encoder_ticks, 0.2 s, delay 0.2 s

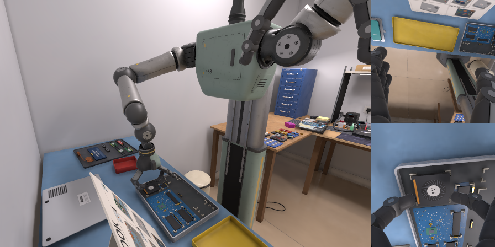R joints 71 24 -107 99 -69 -18 -14, 405 -88 34, -6 0 -100, -100 4 6, 49, tips 0 -34 131, 23 99 132, 0 32 132, -23 102 129. L joints -5 138 21 117 -74 47 -135, 412 364 513, 0 0 -100, 0 -100 0, 126, tips 0 76 145, 23 -74 147, 0 -74 147, -23 -74 147. Torso joints 852. Base. Camera 690 464 482, -62 -73 -28, -77 64 3
2853,2318,833,3175,1264,1844,1893,49,0,-34,131,23,99,132,0,32,132,-23,102,129,1992,3619,2291,3375,1207,2587,518,126,0,76,145,23,-74,147,0,-74,147,-23,-74,147,852,0,0,2048

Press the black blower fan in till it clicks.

2846,2320,826,3185,1272,1818,1900,39,0,-31,129,23,103,129,0,25,130,-23,102,130,1992,3619,2291,3375,1208,2587,518,126,0,76,145,23,-74,147,0,-74,147,-23,-74,147,852,0,0,2048
